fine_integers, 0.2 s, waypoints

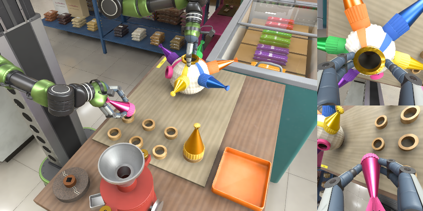R 453 -55 103, 45 48 -75, 22 -88 -43, 35, tips 0 -26 145, 12 26 146, -12 27 147. L 596 256 170, 0 1 -100, 20 -98 -1, 65, tips 0 41 146, 12 -42 147, -12 -42 147. Base. Camera 858 -540 688, -34 64 -69, 90 44 -3
45309,-5464,10259,-25555,-1371,-6910,3536,0,-2566,14479,1151,2612,14640,-1151,2747,14661,59550,25617,16991,-31178,-3205,-78,6522,0,4059,14553,1151,-4156,14668,-1152,-4190,14661,0,0,0

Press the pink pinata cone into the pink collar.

45361,-1208,10041,-23642,-1279,-9084,2053,0,-969,13979,1151,1317,14239,-1152,1357,14260,59658,25452,16452,-31275,-2741,-73,5037,0,3137,14440,1152,-3444,14637,-1152,-3246,14570,-11,-5,-1
